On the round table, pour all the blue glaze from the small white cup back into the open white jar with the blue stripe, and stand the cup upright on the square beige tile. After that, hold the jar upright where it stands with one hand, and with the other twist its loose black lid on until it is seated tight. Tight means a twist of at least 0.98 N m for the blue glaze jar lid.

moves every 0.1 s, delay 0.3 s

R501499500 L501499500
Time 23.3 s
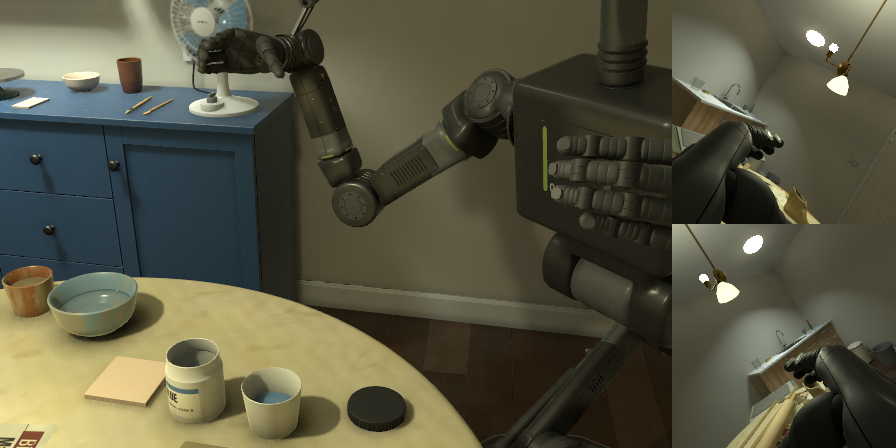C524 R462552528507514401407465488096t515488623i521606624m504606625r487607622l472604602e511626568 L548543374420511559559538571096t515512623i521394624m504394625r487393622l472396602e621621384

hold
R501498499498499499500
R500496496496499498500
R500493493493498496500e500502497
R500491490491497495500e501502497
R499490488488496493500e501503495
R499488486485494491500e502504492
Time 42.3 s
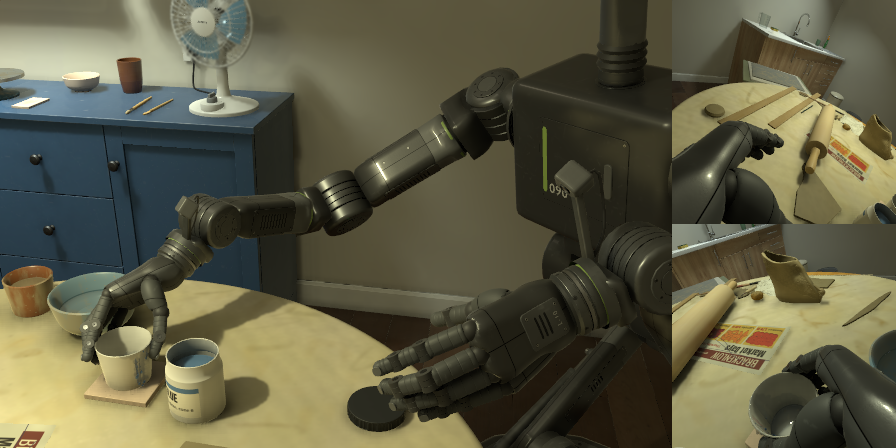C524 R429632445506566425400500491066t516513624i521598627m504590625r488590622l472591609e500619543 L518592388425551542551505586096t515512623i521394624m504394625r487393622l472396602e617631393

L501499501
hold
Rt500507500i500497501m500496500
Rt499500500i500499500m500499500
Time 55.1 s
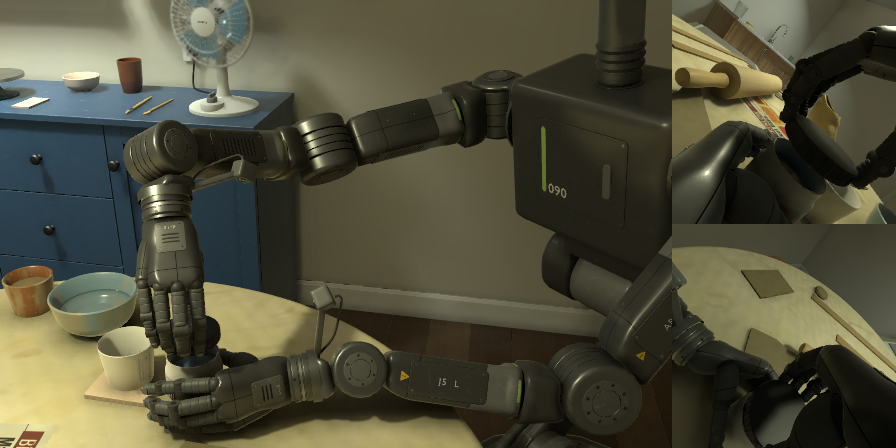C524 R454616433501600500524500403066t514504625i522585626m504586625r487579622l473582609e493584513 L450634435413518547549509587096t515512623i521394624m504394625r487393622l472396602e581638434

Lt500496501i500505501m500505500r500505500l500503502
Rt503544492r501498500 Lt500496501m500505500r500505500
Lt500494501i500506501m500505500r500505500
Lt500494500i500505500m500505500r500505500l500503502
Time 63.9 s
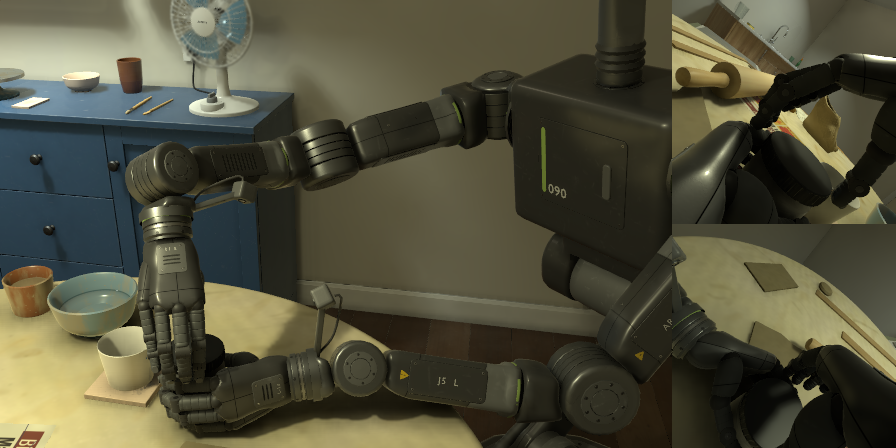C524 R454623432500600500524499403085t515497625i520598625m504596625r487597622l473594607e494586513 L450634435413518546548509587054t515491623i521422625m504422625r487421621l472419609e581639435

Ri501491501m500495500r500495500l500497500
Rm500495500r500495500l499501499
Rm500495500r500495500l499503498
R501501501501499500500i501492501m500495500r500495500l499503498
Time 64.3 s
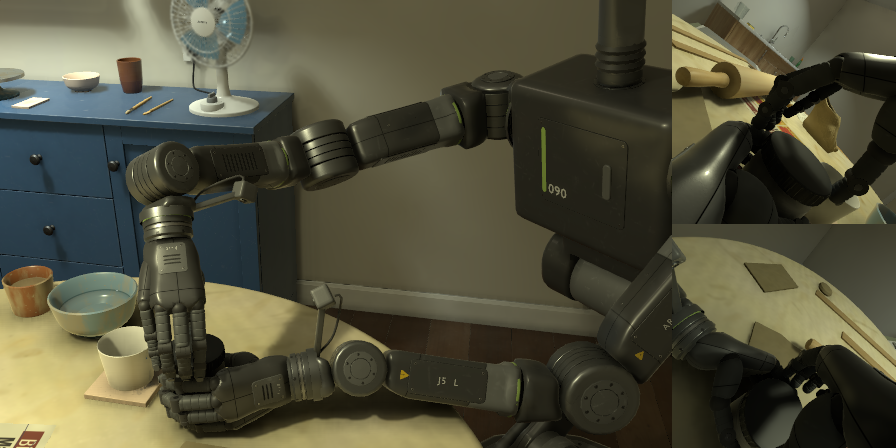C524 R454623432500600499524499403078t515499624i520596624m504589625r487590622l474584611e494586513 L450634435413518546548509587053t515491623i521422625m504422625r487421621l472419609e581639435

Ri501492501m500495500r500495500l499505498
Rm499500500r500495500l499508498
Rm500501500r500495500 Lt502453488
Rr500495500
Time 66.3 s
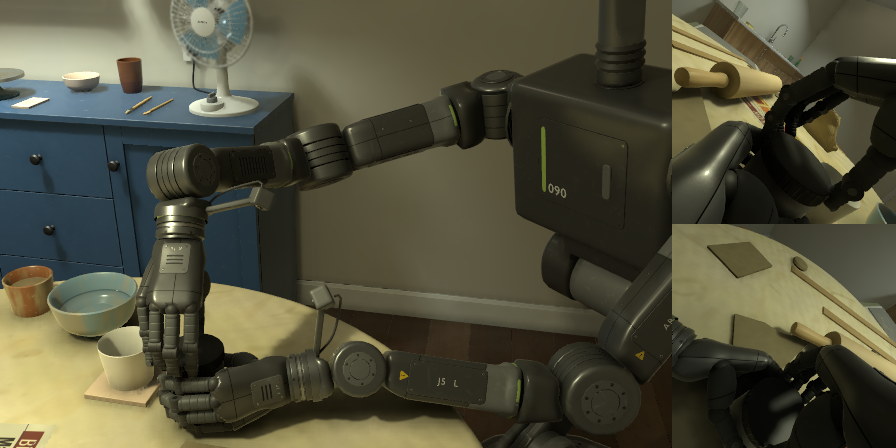C524 R454623433500600500481500402066t513505625i522585625m504585625r487577622l473584611e491590524 L450634435414518547549509587053t515491623i521422625m505422625r488421621l472420609e581638434

R501499499500536500500
R501499499500535500500
R502498499500536500500
R502498498500536499500t506546490e505494478
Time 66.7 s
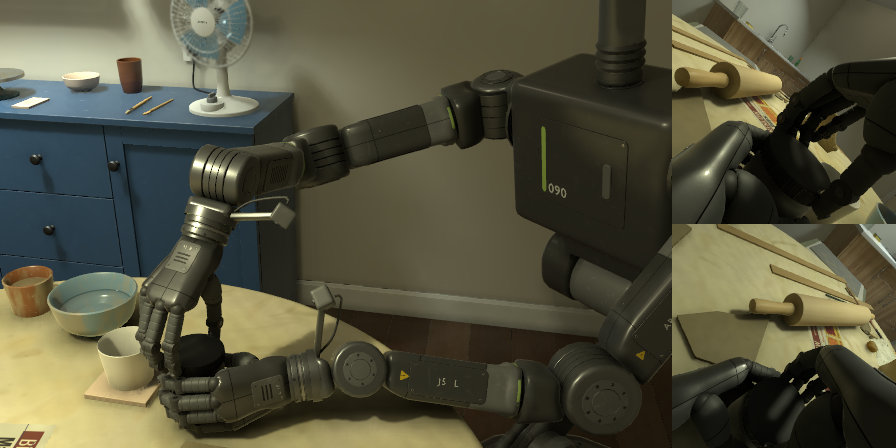C524 R454623433500600500440500420065t514505625i521586625m504585625r487577622l473584611e491591526 L450634434414518547549509587053t515491623i521422625m505422625r487421621l472420609e581638434

R502499498500533499500
R502499498500527500500
R502498499501518500500
R502498499501508500500
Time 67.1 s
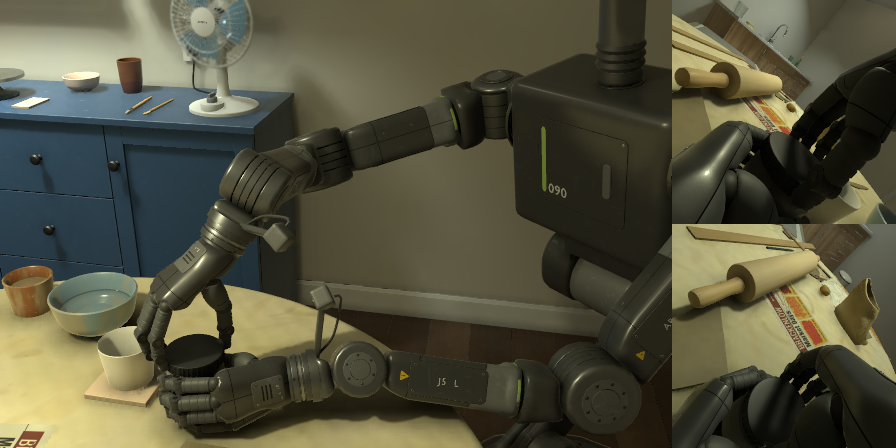C524 R454623433500600499406500465066t514504625i521586625m504585625r487577621l473584611e493590518 L450634434414518547549509587053t516491623i521422625m505422625r487421621l472420609e581638434

hold
hold
Rt505533496i499479498m501488498l500503499
Rt501510500i500494500m500496500r500499500l500501500
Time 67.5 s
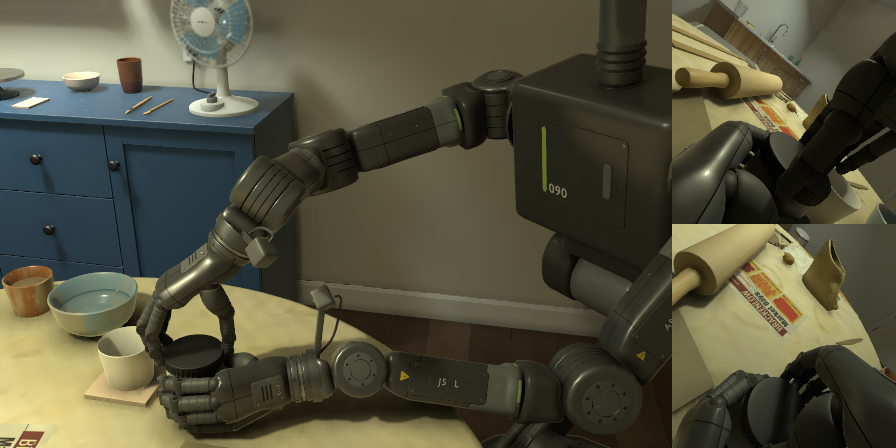C524 R454623433499600500402499480066t515504625i521586625m504585625r487577621l473584610e494589515 L450634434414518547549509587053t516491623i521422625m505422625r487421621l472420609e581638434

Rt500499500i500501500m500501500r500501500
Rt500499500i500501500r500502500l500502500
Rt500499500i500502500m500502500r500503500l500502499
Rt501499500i500502500m500502500r500503500l500503499
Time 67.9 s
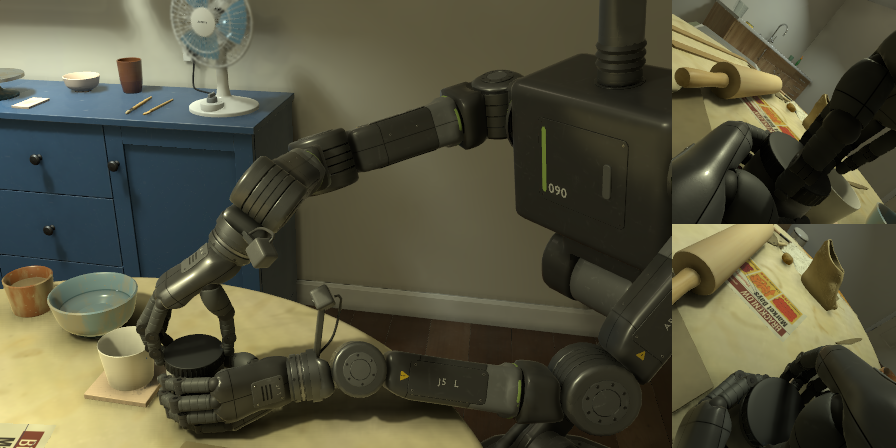C524 R454623433499600500402499480068t514502624i521586625m503585626r487577622l473585610e494589515 L450634434414518547549509587053t516491623i521422625m505422625r487421621l472420609e581638434

Rt501496500i500507500m500508500r500508500l499508498
Rt501494500i500508500m501511500r500511500l499511496
R501499500t500496500m501509500r500516500l499510496
Rt500497500m501503500r500511500l499507497
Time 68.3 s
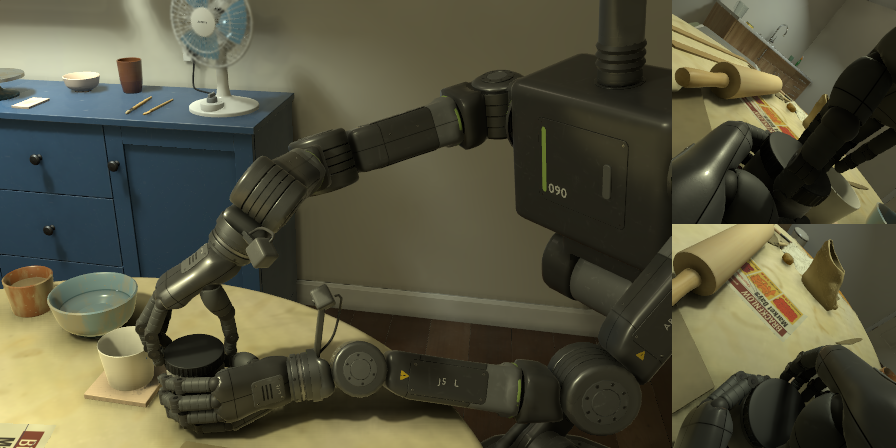C524 R454623432500600500402500480073t514501624i521589625m503588626r487581622l474585610e494589514 L450634434413518547549509587053t516491623i521422625m505422625r487421621l472420609e581638434

R501499500500498500500l499506498
R501498500500488500500t501497500
R501496500500477500500
R501496501500466500500
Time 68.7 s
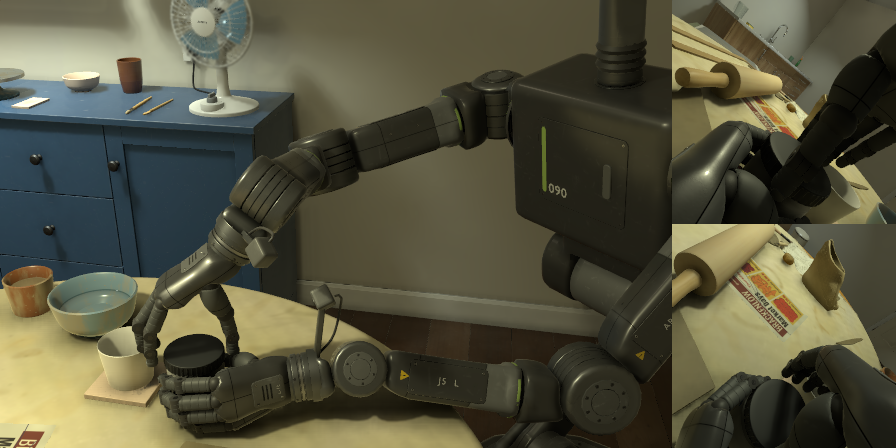C524 R454623432500600500402500479084t515498625i521596625m504597626r487597622l473593608e494589514 L450634434413518547549509587053t516491623i521422625m505422625r487421621l472420609e581638434

R501496501500458500500t500502500
R501497501500454500500e495500520
R501498501499453500500
R501499501499454500500
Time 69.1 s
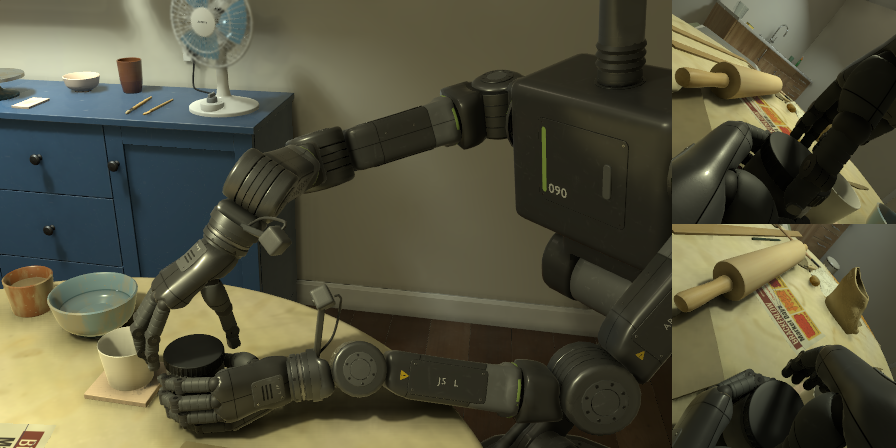C524 R454623432500600501417500444087t515495625i521596625m504597626r487597622l472596607e491590523 L450634434413518547549509587053t516491623i521422625m505422625r487421621l472420609e581638434

R501501500500456500500
R501502499500463500500
R502502499499472500500
R502501500499484500500
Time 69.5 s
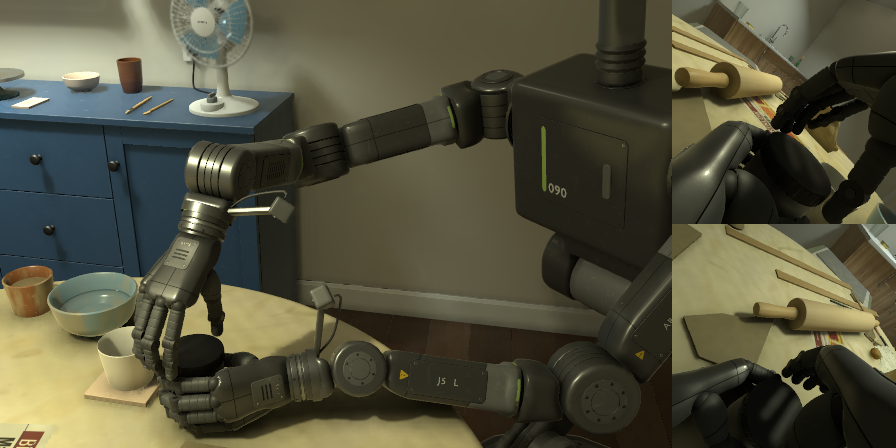C524 R454622433500600500470500404084t515497625i521596625m504597626r487597622l472596607e491590524 L450634434413518547549509587053t516491623i521422625m505422625r487421621l472420609e581638434

hold
hold
R502499500i501498501l500499500
Rt500504500i501494501m500496500r500495500l500495502
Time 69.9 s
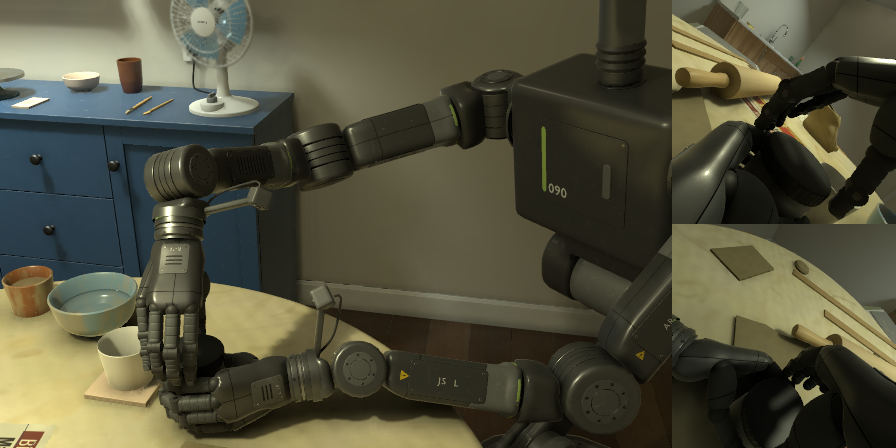C524 R454623432501600499504499400085t515497625i520597625m504597626r487597622l472596607e492589520 L450634434413518547549509587053t516491623i521422625m505422625r487421621l472420609e581638434

Ri501494500
Ri501496500m500496500r500495500l500494501
Rt500504500i500495500m500495500r500495500l500495501
Rt500499500i500494501r500495500l500497500
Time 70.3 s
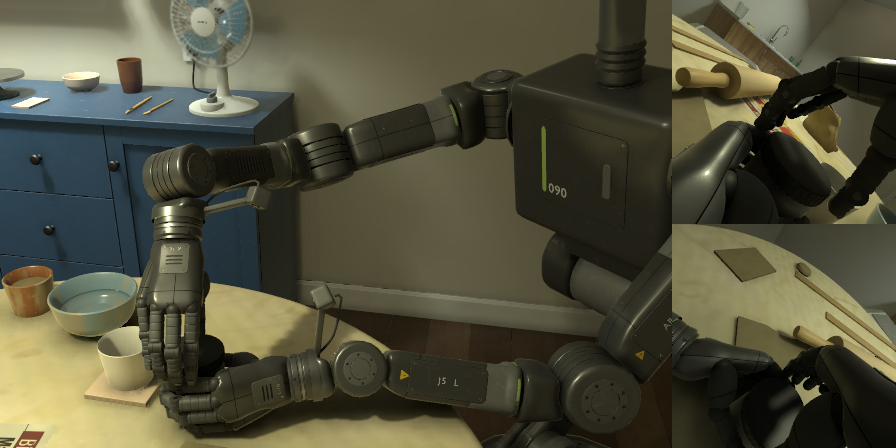C524 R454623432501600499504499400079t515500625i521595625m504594626r487593622l473591609e492589520 L450634435413518546548509587053t516491623i521422625m505422625r487421621l472420609e581638435

Rm500495500r500495500l499501499
Ri501494500m500495500r500495500l499503498 Lt500453488m500517495l502505500
Rm500495500r500495500l499503498
Rm500495500r500495500l499503498
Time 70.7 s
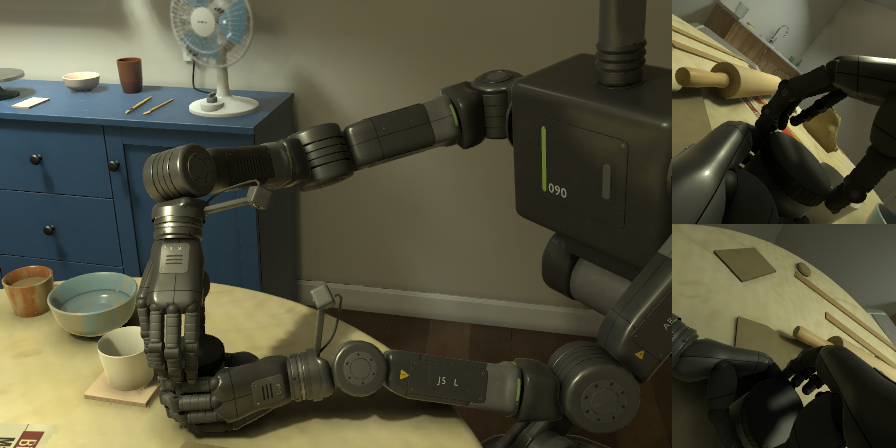C524 R454623432501600499504499400077t515500625i520594625m504591626r487588622l474583611e492589520 L450634435413518546548509587053t516491623i521422625m505422625r487421621l472420609e581638435

Ri500493501m500495500r500495500l499508498
Rm500495500r500495500
Rt500499500m500495500r500495500
Ri500494500m500500499r500495500
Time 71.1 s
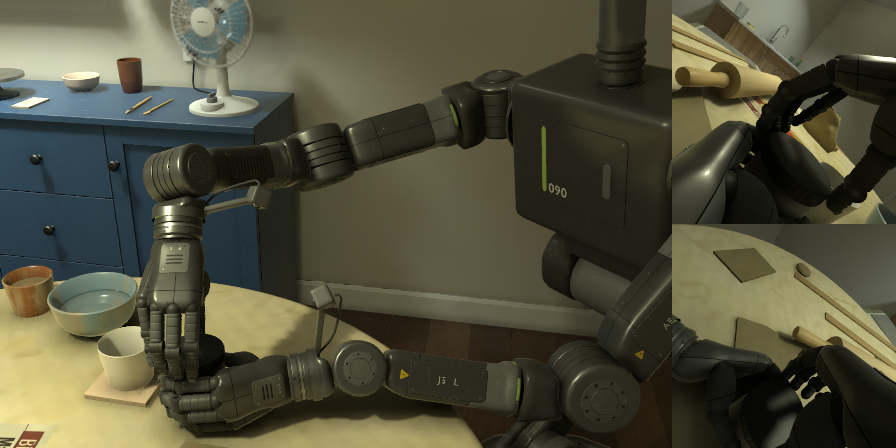C524 R454623432501600499504499400075t515499625i521593625m504586626r487582622l474582611e492589520 L450634435413518546548509587053t516491623i521422625m504422625r487421621l473420609e581638435

Rr500495500
Rm500501500r500495500
Ri501494500r500495500
Ri501493500r500500499
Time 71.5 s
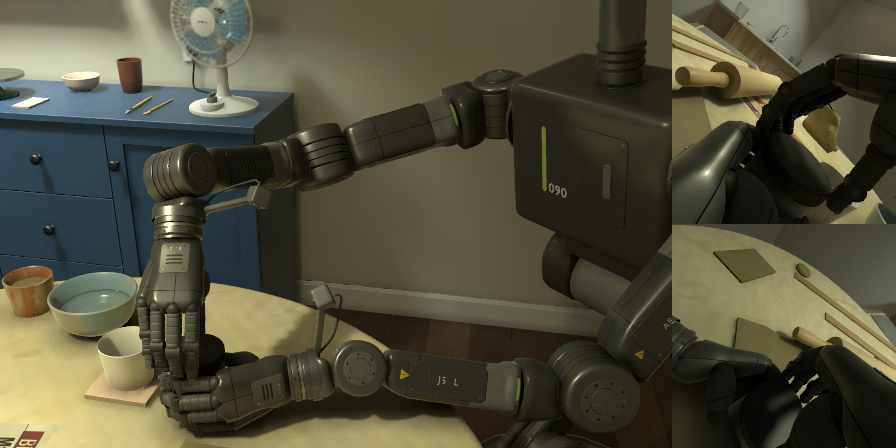C524 R454623432501600499504499400075t515498624i520591625m504584625r487576622l473590609e492589520 L450634435413518546548509587053t516491623i521422625m504422625r488421621l473420609e581638435

Rr500501500 Lr501507498l500505501
Ri500492501
hold
hold
